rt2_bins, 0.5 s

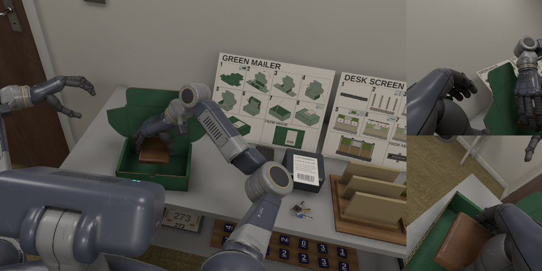R 547 -1 852, 0 0 -100, 0 100 0, 85, tips 16 -3 125, 21 97 126, 4 98 126, -13 97 122, -28 95 107. L 587 204 985, 15 -76 -63, -51 49 -71, 62, tips 15 -8 124, 21 -85 125, 4 -85 125, -12 -87 122, -28 -88 109. Base. Camera -142 -133 1568, 73 -1 -68, 4 -100 6

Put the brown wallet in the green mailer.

0 128 128 74 128 128 128 69 128 128 128 128 128 128 128 128 128 128 128 128 128 128 128 128 128 128 128 128 128 89 128 128 128 128 128 128 128 128 128 128 128 128 128 128 128 128 128 128
